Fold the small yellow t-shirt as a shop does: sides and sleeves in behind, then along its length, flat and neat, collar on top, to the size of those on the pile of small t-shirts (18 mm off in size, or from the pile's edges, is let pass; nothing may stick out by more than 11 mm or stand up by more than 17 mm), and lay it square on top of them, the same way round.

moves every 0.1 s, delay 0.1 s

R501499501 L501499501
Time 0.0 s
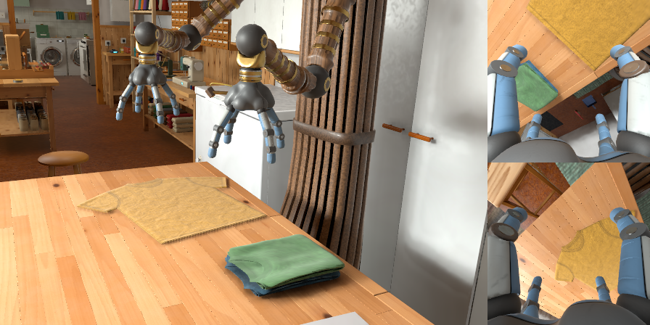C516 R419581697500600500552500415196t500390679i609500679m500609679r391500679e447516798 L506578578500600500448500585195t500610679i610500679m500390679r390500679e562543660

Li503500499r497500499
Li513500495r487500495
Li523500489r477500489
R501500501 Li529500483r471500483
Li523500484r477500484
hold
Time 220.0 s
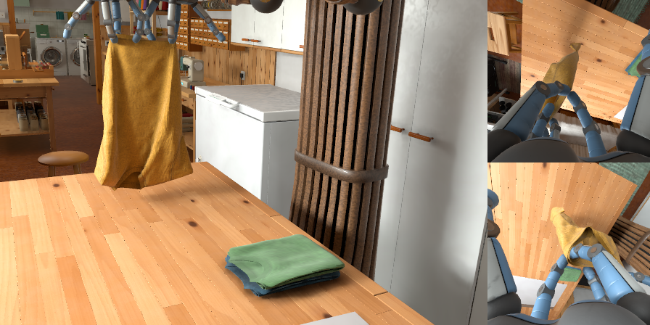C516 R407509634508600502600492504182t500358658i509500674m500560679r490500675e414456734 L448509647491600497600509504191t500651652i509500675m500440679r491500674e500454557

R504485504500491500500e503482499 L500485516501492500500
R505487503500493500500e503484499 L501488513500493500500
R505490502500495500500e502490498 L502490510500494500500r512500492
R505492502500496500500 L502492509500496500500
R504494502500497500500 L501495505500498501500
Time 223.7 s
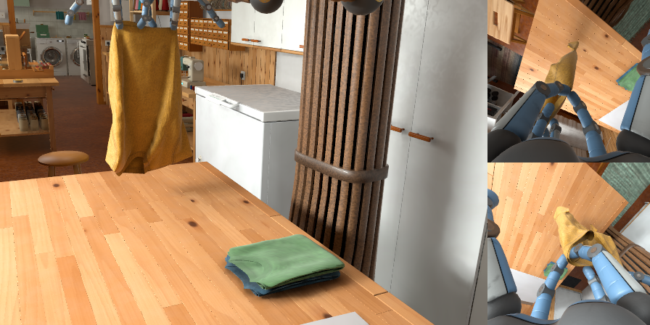C516 R409502636508600503598491519182t500358658i509500674m500560679r490500675e416448736 L447502655492600496598509519191t500651652i509500675m500440679r491500674e496449565

B492482500
R502499503500500500500 B488470501
B485461501
B482454501
R499500505 L500500505 B479450500
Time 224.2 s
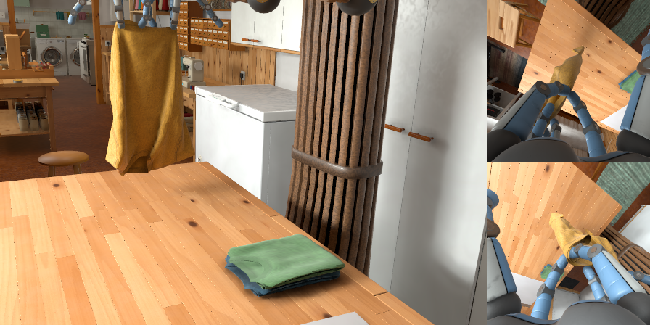C516 R407502653508600504598491519182t500358658i509500674m500560679r490500675e413448754 L445502672492600496598509519191t500651652i509500675m500440679r491500674e493449583

B479449500
B481451501
B483456501
B485463501
B488473500
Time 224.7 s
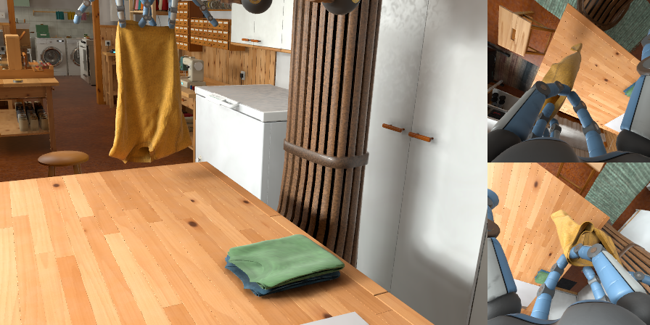C516 R402502681508600503598491519182t500358658i509500674m500560679r490500675e408448779 L440502700492600495598509520191t500651652i509500675m500440679r491500674e490449609

B493483500
hold
hold
hold
hold
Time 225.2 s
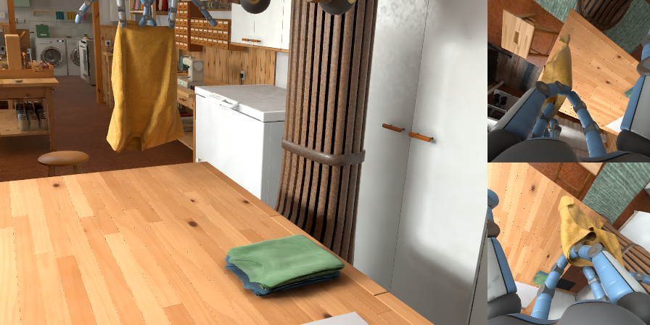C516 R401502683508600504598491519182t500358658i509500674m500560679r490500675e407448783 L439502702492600496598509520191t500651652i509500675m500440679r491500674e489449613

hold
hold
hold
hold
hold
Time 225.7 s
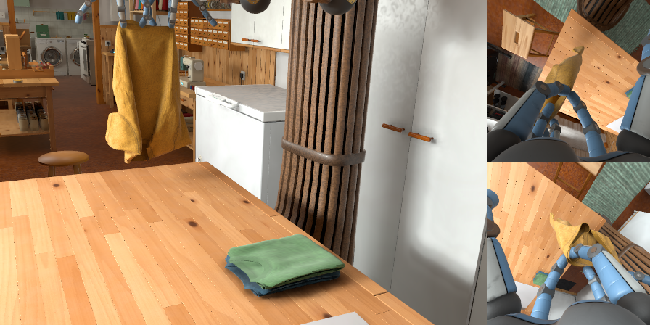C516 R401502685508600504598491519182t500358658i509500674m500560679r490500675e407448785 L439502704492600496598509519191t500651652i509500675m500440679r491500674e488449614

hold
R502499499
R502499501 L502499501
hold
R500499501 L503499502
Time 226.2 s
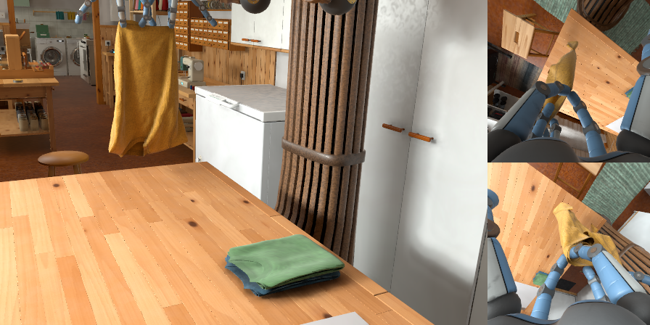C516 R401502685508600504598491519182t500358658i509500674m500560679r490500675e407448785 L439502704492600496598509520191t500651652i509500675m500440679r491500674e488449614

R497499500 L505500503
R496500501 L504500505501500500500
R496500505 L500500508
R495500510 L497500510
R494500514 L494500514
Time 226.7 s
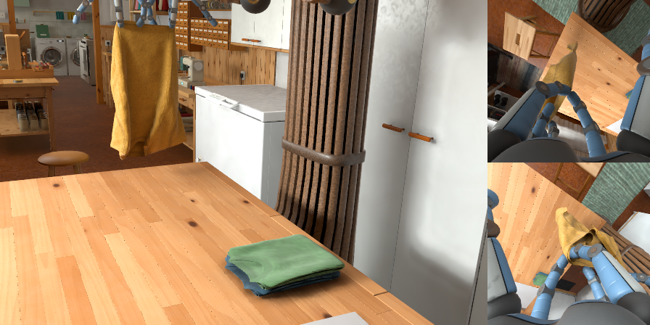C516 R398502687508600504598491519182t500358658i509500674m500560679r490500675e407449787 L439502707492600497598509520191t500651652i509500675m500440679r491500674e487449617

R493500516e501500510 L493501517
R492500518 L492501518
R492500518 L492501518
R491501518 L492500518e491499518
R491501518e503497513 L492500518
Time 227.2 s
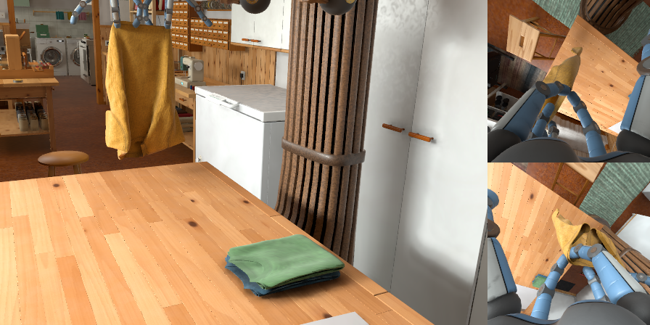C516 R393503697508600504598491519182t500358658i509500674m500560679r490500675e408450795 L433503717492600496598508520191t500651652i509500675m500440679r491500674e481449626

R492500519e506487515 L492500518
R492500519e506487514 L492501518
R492500519e504495513 L492501518
R491500518 L492501519
R491500518 L491501518
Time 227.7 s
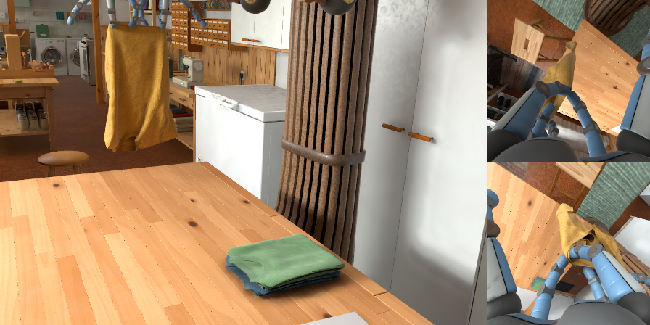C516 R387504708508600504598491519182t500358658i509500674m500560679r490500675e411446804 L427504728492600496598508520191t500651652i509500675m500440679r491500674e477449637

R491501519 L491501518
R491501519 L492501518
R492500517e503501510 L493500518
R493500516 L493500516
R495499514 L495500514e496499517
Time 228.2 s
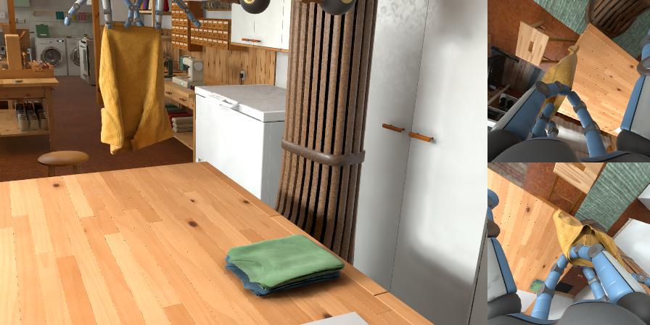C516 R381505719508600504598491519182t500358658i509500674m500560679r490500675e413447812 L421505739493600496598508520191t500651652i509500675m500440679r491500674e473450648

R496499511 L496500511
R497500507 L497499507
R499500504 L499500504
R500499502 L501500502500501500500
hold
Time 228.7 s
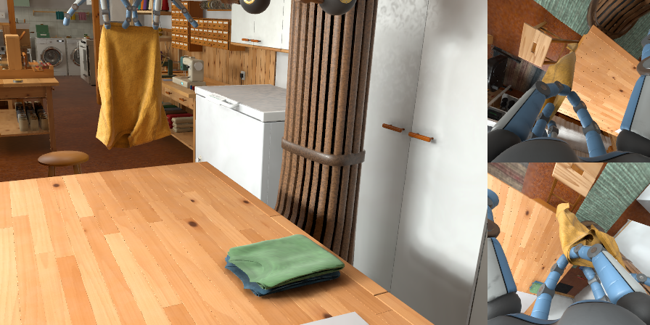C516 R379505722508600504598491519182t500358658i509500674m500560679r490500675e414448814 L419505742492600496598508519191t500651652i509500675m500440679r491500674e472450652

R502499500
hold
hold
hold
hold
